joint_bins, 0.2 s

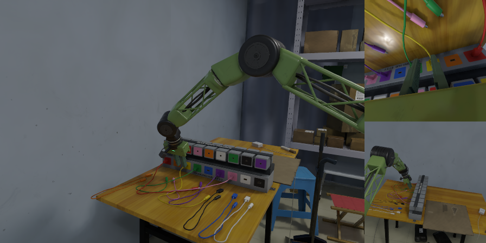R joints 4 57 73 -31 54 108, 1039 -169 59, -2 -42 -91, 100 -4 0, 26. Torso joints 574. Base. Camera 457 751 472, 53 -83 -18, -84 -54 1

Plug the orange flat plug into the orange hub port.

124 141 98 136 149 127 63 128 128 128 128
